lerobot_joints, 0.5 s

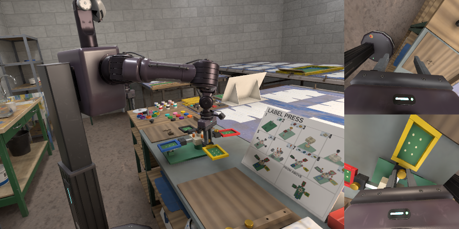R joints 78 58 -98 97 -72 -9 31, 455 -297 102, 0 0 -100, -99 -13 0, 25. L joints 123 70 -131 129 -76 2 59, 356 288 212, 0 0 -100, 100 5 0, 70. Torso joints 814. Base. Camera -350 -961 575, 63 72 -29, 73 -67 -9
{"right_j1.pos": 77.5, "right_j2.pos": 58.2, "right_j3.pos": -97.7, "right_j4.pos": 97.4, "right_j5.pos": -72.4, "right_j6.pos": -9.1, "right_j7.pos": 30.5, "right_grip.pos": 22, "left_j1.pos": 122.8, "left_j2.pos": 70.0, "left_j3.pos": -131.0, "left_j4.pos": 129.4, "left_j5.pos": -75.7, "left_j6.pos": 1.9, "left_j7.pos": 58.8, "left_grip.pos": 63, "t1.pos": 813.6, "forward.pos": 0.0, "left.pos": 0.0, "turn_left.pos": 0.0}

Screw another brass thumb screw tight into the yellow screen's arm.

{"right_j1.pos": 73.9, "right_j2.pos": 58.3, "right_j3.pos": -92.6, "right_j4.pos": 96.9, "right_j5.pos": -74.5, "right_j6.pos": -10.3, "right_j7.pos": 97.4, "right_grip.pos": 12, "left_j1.pos": 122.9, "left_j2.pos": 70.0, "left_j3.pos": -130.9, "left_j4.pos": 129.4, "left_j5.pos": -75.8, "left_j6.pos": 2.1, "left_j7.pos": 58.8, "left_grip.pos": 64, "t1.pos": 812.5, "forward.pos": 0.1, "left.pos": 0.0, "turn_left.pos": 0.0}
